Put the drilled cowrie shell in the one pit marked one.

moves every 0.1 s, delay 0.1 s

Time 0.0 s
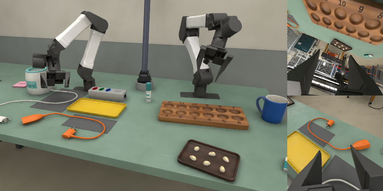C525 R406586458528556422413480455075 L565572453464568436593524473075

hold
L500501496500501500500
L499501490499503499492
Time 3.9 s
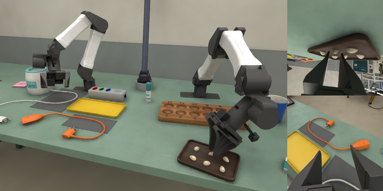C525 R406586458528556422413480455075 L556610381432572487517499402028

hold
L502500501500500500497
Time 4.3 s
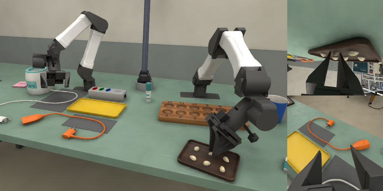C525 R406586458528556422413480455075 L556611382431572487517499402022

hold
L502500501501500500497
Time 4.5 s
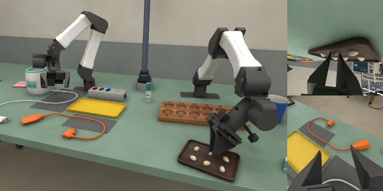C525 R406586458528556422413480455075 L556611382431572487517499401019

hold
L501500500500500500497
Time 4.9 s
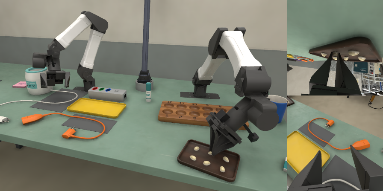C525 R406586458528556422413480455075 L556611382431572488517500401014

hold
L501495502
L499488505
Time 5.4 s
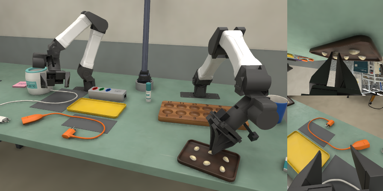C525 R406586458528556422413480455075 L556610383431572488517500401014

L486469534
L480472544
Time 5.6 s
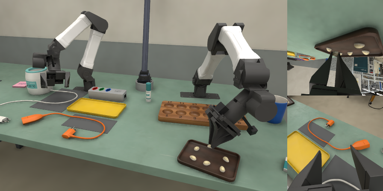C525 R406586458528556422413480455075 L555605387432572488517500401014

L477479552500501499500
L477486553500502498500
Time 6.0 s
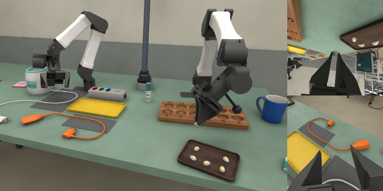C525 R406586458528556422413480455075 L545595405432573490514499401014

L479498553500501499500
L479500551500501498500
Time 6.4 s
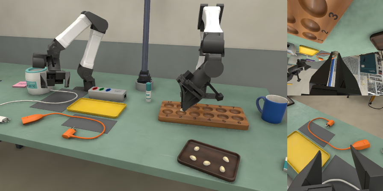C525 R406586458528556422413480455075 L536594426433574491513500401014

L486510537500501499500
L488511530
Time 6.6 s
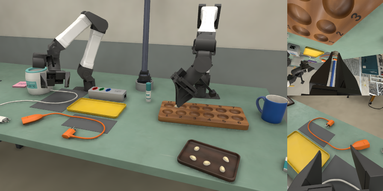C525 R406586458528556422413480455075 L532595435433574492512500401014

L491509520
L494507513499500499500
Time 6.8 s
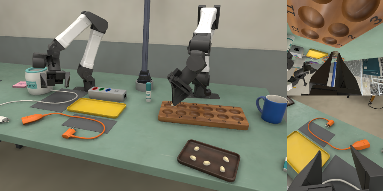C525 R406586458528556422413480455075 L529597442434574493511500401014

L497504506
hold
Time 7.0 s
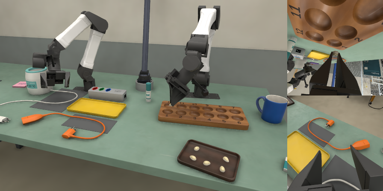C525 R406586458528556422413480455075 L528599444434575492511500401014

hold
hold
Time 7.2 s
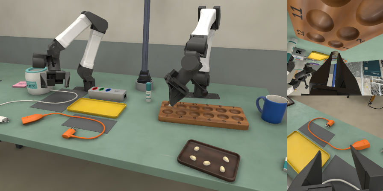C525 R406586458528556422413480455075 L528599445434575492511500401014

L497504500
L494509501
L493515501
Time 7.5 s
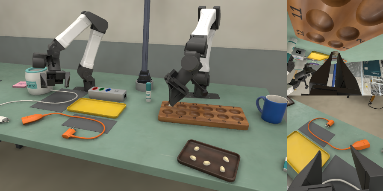C525 R406586458528556422413480455075 L527600445434575492511499401014

L493520501
L495521500
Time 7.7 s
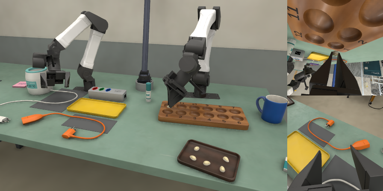C525 R406586458528556422413480455075 L526602445434575492511499401014

L497518500500500500500
L499512500
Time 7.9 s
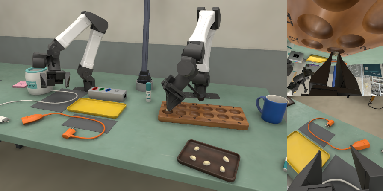C525 R406586458528556422413480455075 L525606445434575492511499401014

L499509501
hold
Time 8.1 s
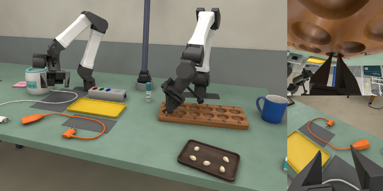C525 R406586458528556422413480455075 L524608445434574492511499401014

hold
hold
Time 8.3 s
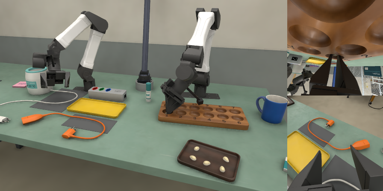C525 R406586458528556422413480455075 L524609445434574492511499401014

L500502500501500500505
hold
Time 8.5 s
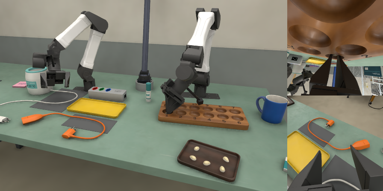C525 R406586458528556422413480455075 L524609445434574492511499401014

L499502501
hold
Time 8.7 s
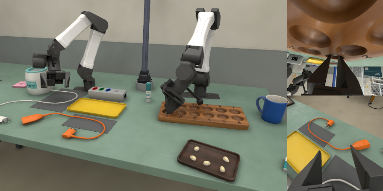C525 R406586458528556422413480455075 L524609445434574492511499401019

L501499500
L502493500
L504482501
L508467501
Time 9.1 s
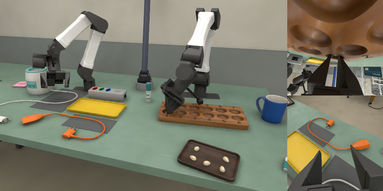C525 R406586458528556422413480455075 L524609445434575492511500401019

L513459501499500500528
L517459502
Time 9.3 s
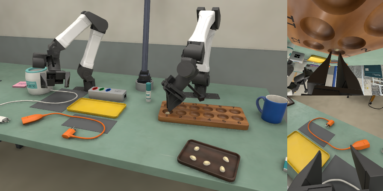C525 R406586458528556422413480455075 L526603445434575493511500401019

L517467502500500500540
L514477503500500501534
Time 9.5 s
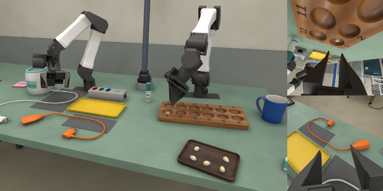C525 R406586458528556422413480455075 L529595446434575492511499401040

L509487502
L504493501
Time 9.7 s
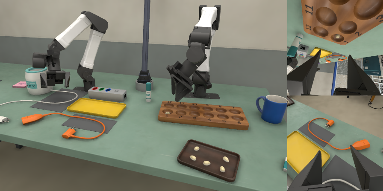C525 R406586458528556422413480455075 L532591446434575492511500401075

hold
hold
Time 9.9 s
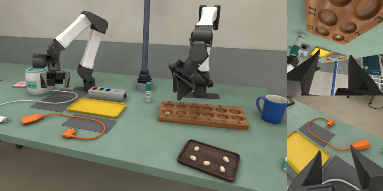C525 R406586458528556422413480455075 L533590447434575493511500401074

hold
hold
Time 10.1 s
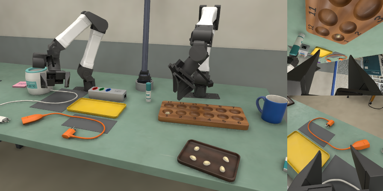C525 R406586458528556422413480455075 L533590447434575493511500401074

hold
hold
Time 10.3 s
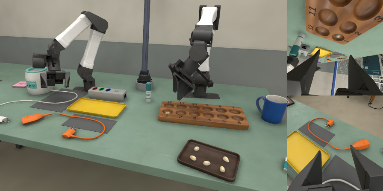C525 R406586458528556422413480455075 L533590447434575493511500401074

hold
hold
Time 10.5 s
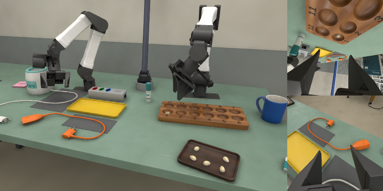C525 R406586458528556422413480455075 L533590447434575493511500401074

hold
hold
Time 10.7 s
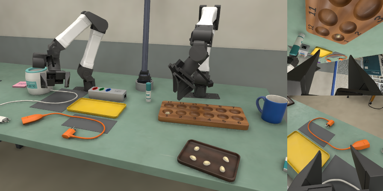C525 R406586458528556422413480455075 L533590447434575493511500401074

done
